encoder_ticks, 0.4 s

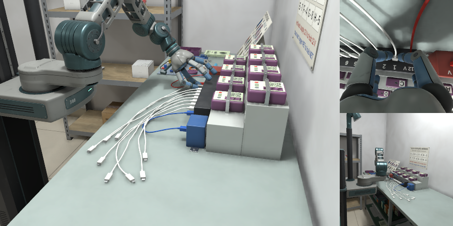R joints 0 -79 48 98 49 23 10, 534 351 853, 69 -11 -72, 55 73 41, 88, tips 0 -25 156, 17 0 157, 0 83 158, -87 0 158. Torso joints 576. Base. Camera 743 -795 1276, -26 86 -44, 96 28 -1
2043,1150,2595,3158,2608,2308,2163,88,0,-25,156,17,0,157,0,83,158,-87,0,158,576,0,0,2048

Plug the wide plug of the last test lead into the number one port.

2046,1158,2597,3154,2606,2303,2155,74,0,-16,153,7,0,153,0,84,158,-87,0,157,576,0,0,2048
